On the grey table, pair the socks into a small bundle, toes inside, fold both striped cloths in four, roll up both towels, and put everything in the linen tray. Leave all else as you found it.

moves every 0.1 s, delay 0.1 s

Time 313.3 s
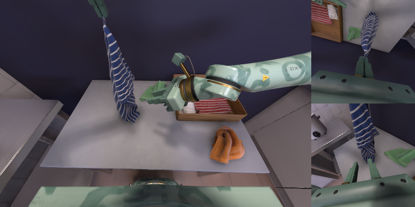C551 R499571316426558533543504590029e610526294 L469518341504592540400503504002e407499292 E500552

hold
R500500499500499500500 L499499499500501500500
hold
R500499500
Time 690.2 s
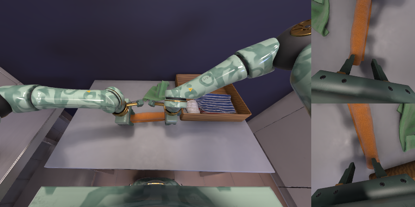C551 R517622324495598517501483598050e578525309 L472622323516597517499518402050e396551296 E500552

R499497514484500500506 L500497514484500500506
R500497514485501500500 L500497514484500500500
R500498511486500500500 L500497512485500500500
R499498506491500500500 L500498506491499500500
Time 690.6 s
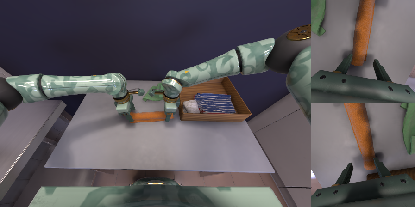C551 R517621329495600494501506600062e577528309 L472620329515599494499494400062e401549300 E500552

R499499501496500500500
R500499499 L500499499500500500500
hold
hold
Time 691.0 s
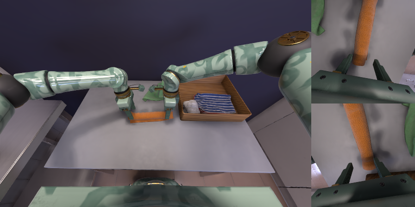C551 R517620331495599486501515599062e576530310 L473620330516598486499486401062e404549302 E500552

hold
L500500499
hold
L500500499
L500500499
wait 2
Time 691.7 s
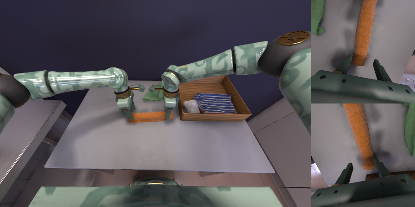C551 R517620331495599486501514599062e576530310 L473620330516598486499486401062e404549301 E500552

R502501504494499500500 L500501503493499500500
R503502508487498500497 L501502507487499500497
R504503511483498500500 L502503510484499500500
R504503512483499499500 L503503510483498500500
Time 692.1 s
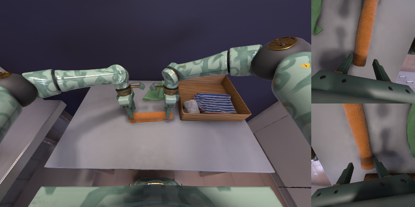C551 R518621333495596474500526596059e574533310 L473621332516595474500474404059e407550303 E500552

R503504509484499499500 L502504507483498500500
R502505506485498500500 L501505504485498500500
R501509503489499500500 L501509502490499500500
R500513500494500500500 L501513500494500500500
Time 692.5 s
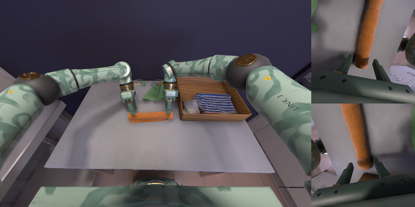C551 R519623337496588452498548588059e563542311 L474623335517587453502452412059e419553307 E500552

R500515499497500500500 L500515498496500500500
R500513499497500500497 L500513498497500500497
R500509498 L499509498
R500506497500500500497 L500505497500500500497
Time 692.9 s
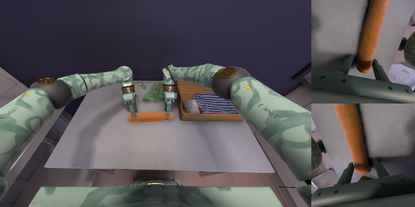C551 R519629336496584447498553585056e556550310 L474629335517583448502446416056e425558308 E500552

R501504496 L500504496
R501503496500500500497 L500504495500500500497
R501503494 L500505493
R500503493500500500497e508503501 L500505492499500500497
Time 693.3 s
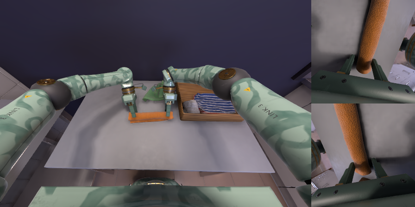C551 R519630336496585447498553585050e556551310 L474629334517584449502448415050e424559307 E500552

R500504492 L501505491
R500504492499500500497 L501505491499500500497
R500504491 L501505490
R500503493498500500497 L500505491498500500497
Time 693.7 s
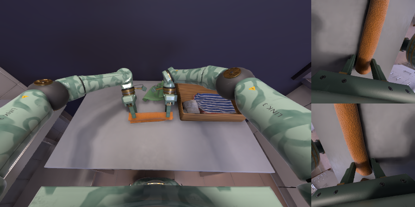C551 R519631334496586448498552586045e559551310 L474630333517585450502449414045e423559307 E500552

R500503492
R500503494498500500497 L500504493497500500497
hold
R501502496499500500497 L501503494498500500497
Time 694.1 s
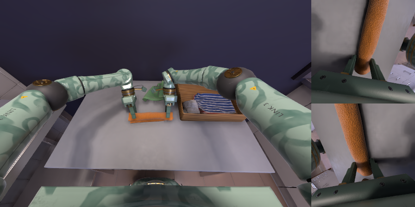C551 R519631333496585448498552585039e560551310 L474630332517585449502448414040e422559307 E500552

hold
R500501497499500500497 L501503496498500500497
hold
R500501499500500500497 L500502497499500500497
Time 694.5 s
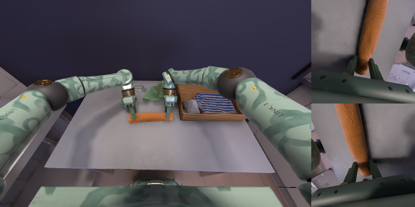C551 R519631333496585447498553585033e560551310 L474631332517584449502447415034e422559307 E500552

R500501499
R500500499500500500497 L500501498500500500497
hold
R500499500500500500497 L501501499499500499497
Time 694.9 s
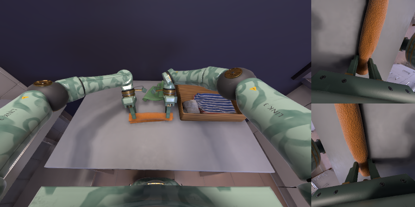C551 R519631332496585447498553585028e560551310 L474631331517584449502447415028e422559307 E500552

hold
R500500500500500500497 L500500499500500500497
hold
R500500500500500500497 L500499500500500500497
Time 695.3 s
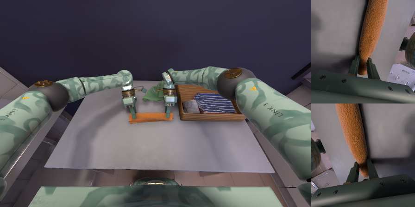C551 R519631333496585447498553585023e560551310 L474631331517584448502447415023e422560306 E500552

R500500500
R500500500500500500497 L500500500500500500497
hold
L500500499500500500497
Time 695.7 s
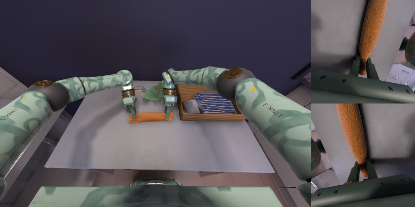C551 R519631333496584447498553585020e560552310 L474631331517584448502447415019e422560307 E500552

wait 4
R500500499
L500500499
hold
hold
R500498500505500500500 L500497501506501500500
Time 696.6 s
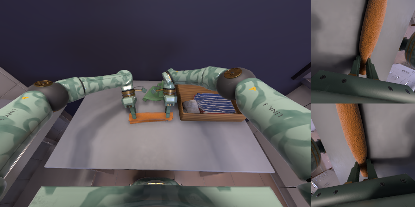C551 R519631333496584447498553585020e560551310 L474631331517584448502447415018e422560307 E500552

R500494501511501500500 L500493503511501500500
R500490501513502500500 L499490505513501500497e483486499
R500488502513502501497 L499489506512501500500
R500487503513502501500 L500488506512502500500
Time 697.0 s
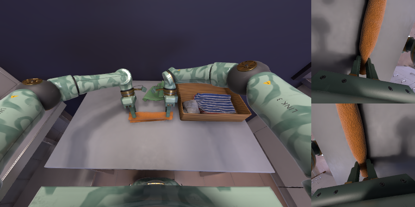C551 R519629333496590457499543590020e567546311 L474629332516589458501458409016e417556306 E500552

R500485504513501500500 L500485507513502500497
R501481505513501500500 L500481508514501500500
R501477507514500500500 L501477510514500500500
R502472510514500500500 L502472511515500500500
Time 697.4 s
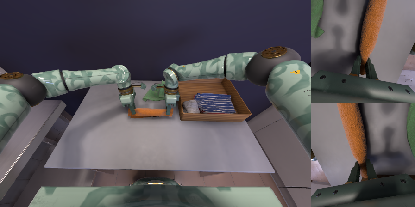C551 R519622335495597476501524597019e575537310 L474622335516596476499476403015e411550305 E500552

R502469512514500500500 L502469513515500500500
R503468515515500500500 L503467514515500500500
R504469517515500500500 L504468516515500500500
R507469521513500500500 L507469520513500500500
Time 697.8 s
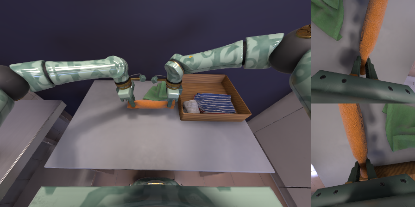C551 R520610340495600497501503600019e580526308 L474610341516599497499497400015e406543303 E500552

R509470524512500500497 L509471525512500500500
R512472528511500500500 L512472529511500500500
R514473530511500500500 L514472530511500500500
R514475529511500500500 L514475528511500500500
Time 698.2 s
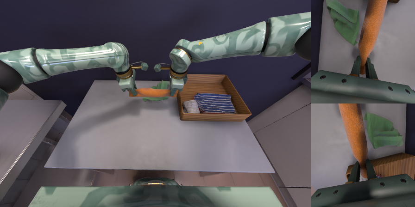C551 R524597350495599515501485599018e584517305 L478597351516598515499515401015e408537305 E500552

R512480524510500500500 L512479524511500500500
R506488513507500500500 L507488514507500500500
R502495505
R500499500
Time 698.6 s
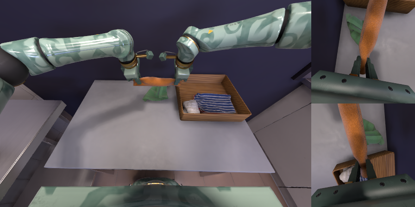C551 R529589360495596528501472596018e587514303 L483589360516595528499528404015e413534307 E500552

L499500499501500500500
hold
hold
L500499499
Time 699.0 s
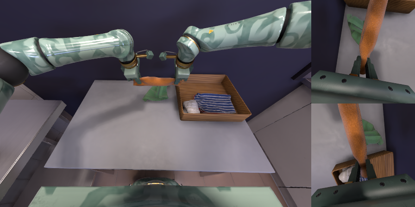C551 R529589360495596529501471596017e587514303 L483589361516595528499529404015e413534306 E500552

hold
B500495500
B500486500
B500476500
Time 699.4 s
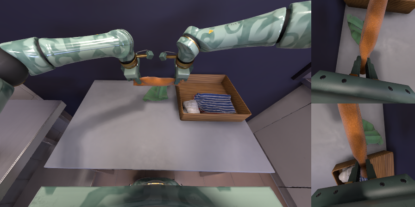C551 R529589360495596529501471596017e588514303 L483589360516595528499529404015e413534306 E500552

B500467500
B500458500
B500451500
B500445500
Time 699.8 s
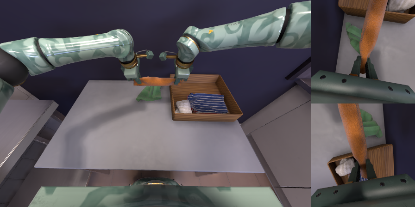C551 R529589360495596529501471596017e587514303 L483589360516595528499529404015e413534306 E500552

B500441500
B500439500
B500439500
B500440500
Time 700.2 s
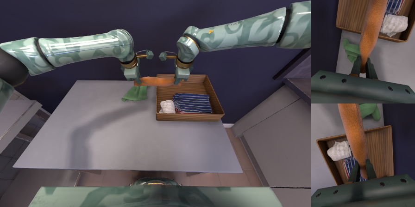C551 R529589360495596529501471596017e587514303 L483589360516595528499529404015e413534306 E500552

B500442501
B500447500
B500454500
B500461500
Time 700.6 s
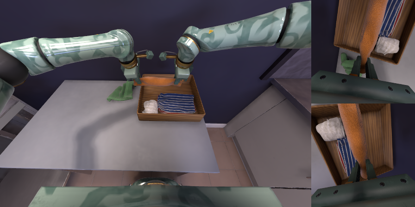C551 R529589360495596529501471596017e587514303 L483589360516595528499529404015e412534306 E500552

B500469500
B500479500
B500489500
hold
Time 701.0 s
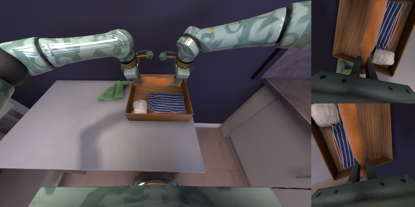C551 R529589360495596529501471596017e586514303 L483589360516595528499529404015e412534306 E500552

hold
hold
hold
R501501501 L501501501
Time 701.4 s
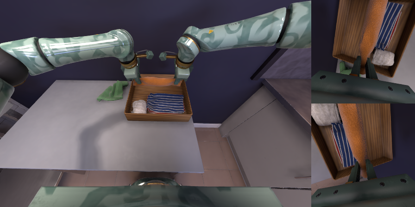C551 R529589360495596529501471596017e587514303 L483589360516595528499529404015e413534306 E500552

R501509510503500500500 L501509510503500500500
R501519520505500500500 L502519521506500500500
R502527528507500500500 L503527529507500500500
R503530532507500500500 L503530532507500500500
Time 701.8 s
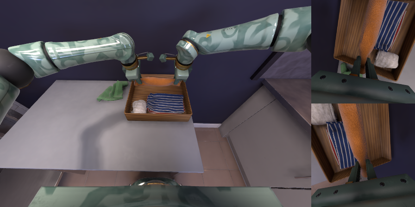C551 R529593364495595532501468595017e586517305 L484593365516593532499532405015e415537307 E500552

R502531531507500500500 L502531530507500500500
R501531528507500500500 L501531527507500500500
R501531522507500500500 L500531522507500500500
R500530517506499500500 L500531518506500500500
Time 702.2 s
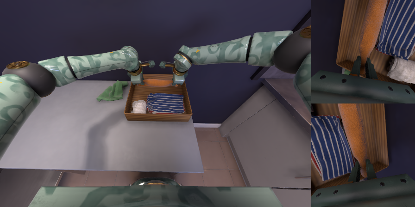C551 R530606377496591541501459591017e581528308 L484606378516590540499540409015e421547309 E500552

R500528515506500500500 L500528515506500500500
R500525514506500500500 L500525514506500500500
R500519514506500500500 L500519513506500500500
R500514514505500500500 L500514514506500500500
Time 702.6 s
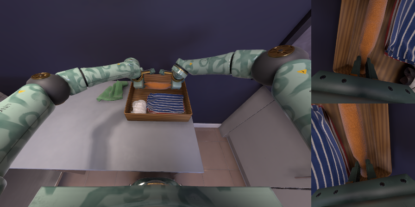C551 R531619384496588547501453588017e577538310 L485618385516587547499547412015e426555309 E500552

R500510514505500500500 L500511514506500500500
R500508513506500500500 L500508514505500500500
R499506513506500500500 L500507513505500500500
R500506512505500500500 L500505512505500500500
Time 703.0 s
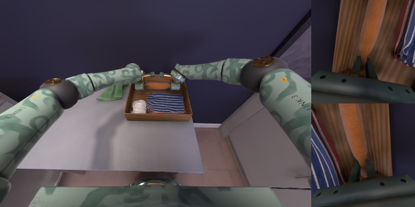C551 R531624390496584554501446584017e573544310 L485624391516583553499554416015e431559308 E500552

R500505512504500500500 L500504511505500500500
R500504511504500500500 L500504511504500500500
R500503509504500500500 L500504509504500500500
R499502508504500501500 L500503507504500500500
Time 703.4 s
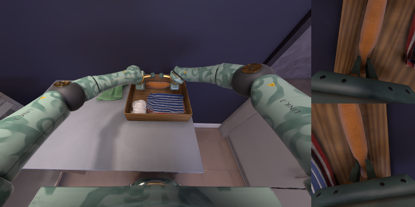C551 R531626396496581559501441581017e570549310 L485626396516580558499559419015e435562308 E500552

R499501505503500501500 L500501504503500500500
L500500502
hold
hold
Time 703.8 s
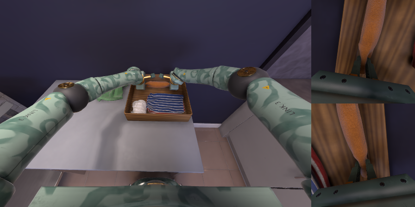C551 R531627398495579561501439579017e568551310 L485627398516578561499562421015e436563308 E500552

hold
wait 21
R500500501502500500491 L500501501502500500493
R500501502503499500491 L500501502503500500493
R500501502504500500493 L499501502504500500494
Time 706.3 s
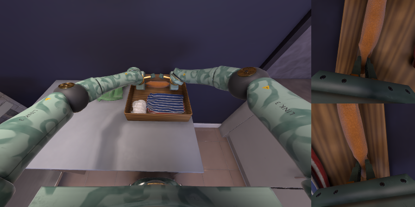C551 R530627398495578563501437578014e569551310 L485627399516577562499563422012e436563308 E500552

R500500501504500500497 L499501501503500500494
hold
R500499500500500500508 L500500500500500500512
L500499500
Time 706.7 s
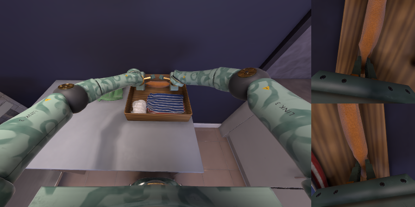C551 R531627398495575565501435576023e569551310 L485627399516575564499565424012e436564308 E500552

R500498500499500499512 L500499499500500500524
R500498499 L500498499499500500500
R500496498 L500496498
R500494495498500500500 L500493496498500500500e496492502
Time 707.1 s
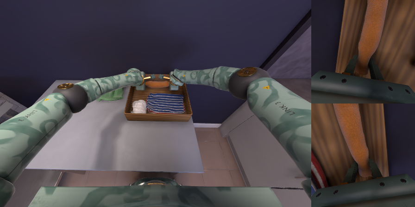C551 R530627398496576564501435576035e569551310 L485627399516576563499564423036e436563308 E500552

R500491493497500500500 L500491493498500500500
R500487490497500500500 L500487490497500500500
R501484487497500500504 L500484487497499500504
R501481485497500500500 L500480486497499500500
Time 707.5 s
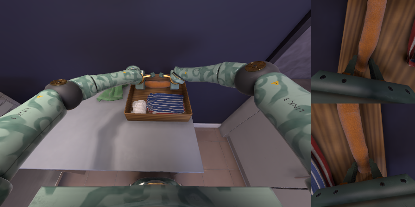C551 R531623395496579562501438579037e571547310 L485623396516578561499562421037e432560308 E500552

R500479483496500500500 L500479483496500500500
R500476480494500500500 L500476481494500500500
R500472477492500500500 L500472478491500500500
R500468474490500500500 L500468474490500500500
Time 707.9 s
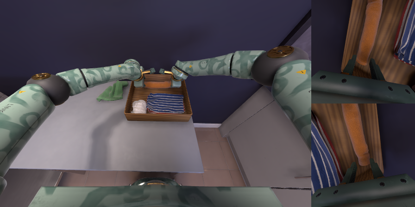C551 R531613388496583556501444583039e577537310 L485613388516582555499556417040e426555308 E500552

R500466472490500500500 L500466472490500500500
R500468474490500500500 L500468474490500500500e489475500
R500474478490501500500e505478495 L500474479491500500500
R500485487e501486497 L501485487494500500500
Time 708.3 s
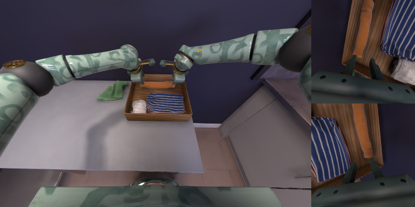C551 R530600377495589544501456590039e583525308 L485600377516588544499545410040e420545309 E500552

R499494495497500500500e499494499 L500494495
hold
hold
hold
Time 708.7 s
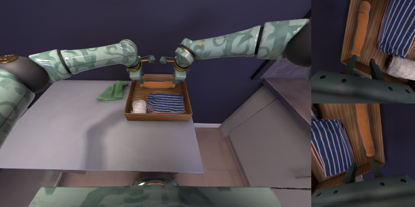C551 R530598374495591540501460591039e583522306 L485597375516590541499541409040e419542308 E500552

hold
hold
L500499500
hold
hold
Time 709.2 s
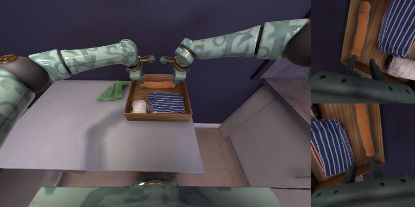C551 R530598375495591540501460591039e583522307 L484597375516590541499541409040e419542309 E500552

hold
hold
B500505500
B500514500
B500524500
